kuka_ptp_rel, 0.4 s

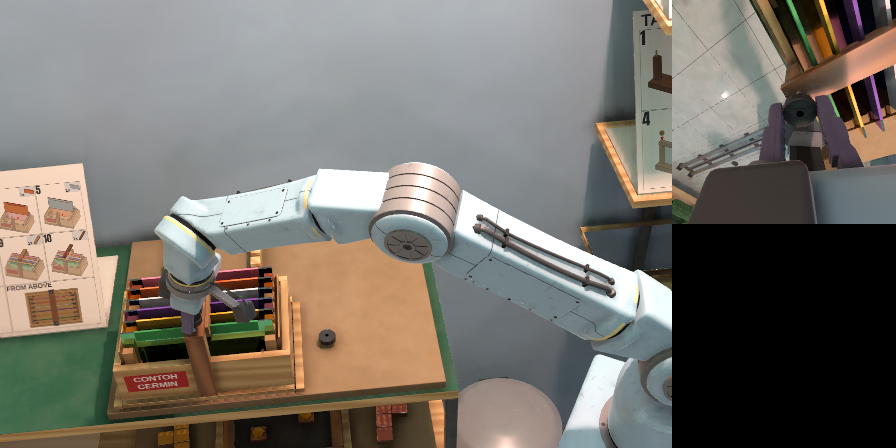R joints -21 52 -13 63 -4 64 -23, 729 182 212, 20 5 -98, 24 -97 -1, 28. Torso joints 588. Base. Camera 40 873 1218, 39 -64 -66, -88 -46 -7

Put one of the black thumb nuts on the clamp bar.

PTP_REL {A1 0.35, A2 1.06, A3 0.07, A4 -1.53, A5 -0.11, A6 0.54, A7 -0.22}
GRIP(0.9)
